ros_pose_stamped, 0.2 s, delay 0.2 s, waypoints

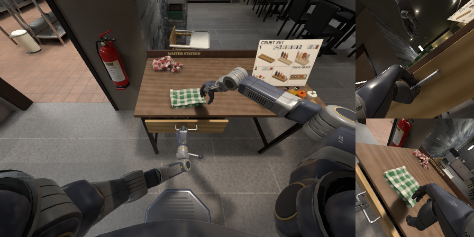R 613 -160 933, 0 0 -100, 91 41 0, 46, tips 15 17 124, 24 77 125, 6 77 125, -10 40 66, -21 39 60. L 538 -44 724, 84 0 -54, -54 0 -84, 0, tips 17 -42 122, 25 -51 125, 6 -48 123, -10 -42 56, -22 -42 51. Base. Head 0 54. Camera 111 -2 1451, 58 0 -82, 0 -100 0
right_pose: {position: {x: 0.6134, y: -0.1605, z: 0.9326}, orientation: {x: -0.545, y: -0.838, z: -0.001, w: 0.001}}
right_gripper: {position: 0.0456}
right_thumb: {thumb_x: 0.0150, thumb_y: 0.0169, thumb_z: 0.1240}
right_index: {index_x: 0.0239, index_y: 0.0775, index_z: 0.1250}
right_middle: {middle_x: 0.0064, middle_y: 0.0775, middle_z: 0.1252}
right_ring: {ring_x: -0.0099, ring_y: 0.0402, ring_z: 0.0661}
right_little: {little_x: -0.0213, little_y: 0.0389, little_z: 0.0596}
left_pose: {position: {x: 0.5378, y: -0.0443, z: 0.7242}, orientation: {x: -0.620, y: 0.620, z: -0.339, w: 0.340}}
left_gripper: {position: 0.0000}
left_thumb: {thumb_x: 0.0166, thumb_y: -0.0418, thumb_z: 0.1224}
left_index: {index_x: 0.0245, index_y: -0.0512, index_z: 0.1255}
left_middle: {middle_x: 0.0064, middle_y: -0.0477, middle_z: 0.1233}
left_ring: {ring_x: -0.0098, ring_y: -0.0423, ring_z: 0.0559}
left_little: {little_x: -0.0220, little_y: -0.0422, little_z: 0.0508}
base: {forward: 0.0000, left: 0.0000, turn_left: 0.000}
head: {pan: 0.000, tilt: 0.949}

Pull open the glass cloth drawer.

right_pose: {position: {x: 0.6118, y: -0.1602, z: 0.9334}, orientation: {x: -0.548, y: -0.836, z: -0.002, w: -0.001}}
right_gripper: {position: 0.0457}
right_thumb: {thumb_x: 0.0151, thumb_y: 0.0168, thumb_z: 0.1240}
right_index: {index_x: 0.0238, index_y: 0.0775, index_z: 0.1250}
right_middle: {middle_x: 0.0064, middle_y: 0.0778, middle_z: 0.1251}
right_ring: {ring_x: -0.0099, ring_y: 0.0402, ring_z: 0.0653}
right_little: {little_x: -0.0208, little_y: 0.0390, little_z: 0.0593}
left_pose: {position: {x: 0.4696, y: -0.0450, z: 0.7285}, orientation: {x: -0.617, y: 0.621, z: -0.343, w: 0.341}}
left_thumb: {thumb_x: 0.0202, thumb_y: -0.0758, thumb_z: 0.1018}
left_index: {index_x: 0.0176, index_y: -0.0304, index_z: 0.1145}
left_middle: {middle_x: 0.0040, middle_y: -0.0338, middle_z: 0.1133}
left_ring: {ring_x: -0.0107, ring_y: -0.0422, ring_z: 0.0562}
left_little: {little_x: -0.0213, little_y: -0.0414, little_z: 0.0514}
base: {forward: 0.0004, left: -0.0002, turn_left: 0.000}
